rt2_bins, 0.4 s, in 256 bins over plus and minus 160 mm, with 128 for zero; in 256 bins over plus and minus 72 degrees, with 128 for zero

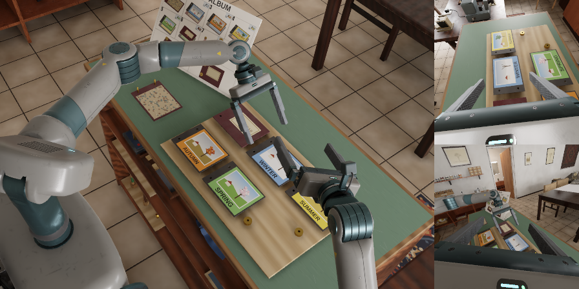R 631 -82 328, 44 85 -28, 81 -51 -29, 128. L 735 131 113, -2 -65 -76, -100 3 0, 128. Camera 43 -453 1159, 40 47 -78, 79 -62 3

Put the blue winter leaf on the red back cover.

0 128 128 128 128 128 128 0 128 109 93 128 128 128 0
